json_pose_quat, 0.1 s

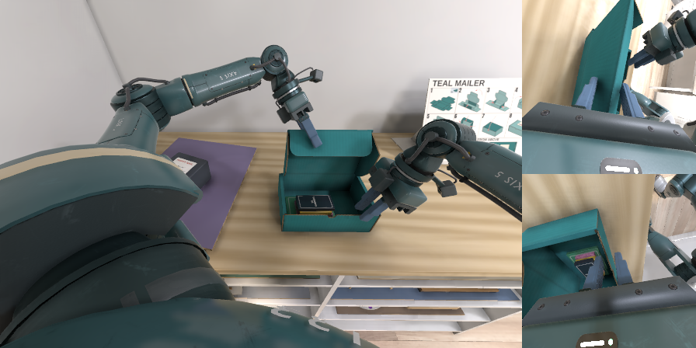R 468 114 97, -23 24 -94, -70 -72 -2, 22. L 489 294 199, 14 -62 -77, -62 -66 42, 41. Base. Head 47 41. Camera 87 62 473, 51 55 -66, 73 -68 0
{"right": {"position": [0.468, 0.114, 0.097], "rotation": [0.070, -0.914, 0.369, 0.152], "gripper": 0.022}, "left": {"position": [0.489, 0.294, 0.199], "rotation": [0.290, 0.895, -0.292, 0.173], "gripper": 0.041}, "base": [0.000, 0.000, 0.000], "head": [0.819, 0.718]}

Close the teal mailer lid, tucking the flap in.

{"right": {"position": [0.469, 0.083, 0.115], "rotation": [0.081, -0.920, 0.353, 0.148], "gripper": 0.018}, "left": {"position": [0.475, 0.278, 0.194], "rotation": [0.217, 0.899, -0.321, 0.203]}}
